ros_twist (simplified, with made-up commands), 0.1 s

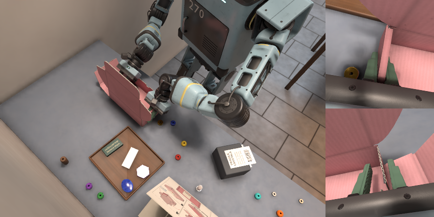R 472 -102 57, 88 16 -45, 18 -98 -1, 32. L 434 116 27, 56 9 -83, 16 -99 0, 10. Base. Camera 747 522 976, -36 -37 -86, -80 59 8

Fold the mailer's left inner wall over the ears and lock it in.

right_twist: {linear: {x: 0.001, y: 0.003, z: 0.004}, angular: {x: 0.03, y: 0.03, z: -0.01}}
right_gripper: {position: 0.048}
left_twist: {linear: {x: 0.000, y: 0.000, z: 0.000}, angular: {x: 0.00, y: 0.00, z: 0.00}}
left_gripper: {position: 0.009}
cmd_vel: {linear: {x: 0.000, y: 0.000}, angular: {z: 0.00}}
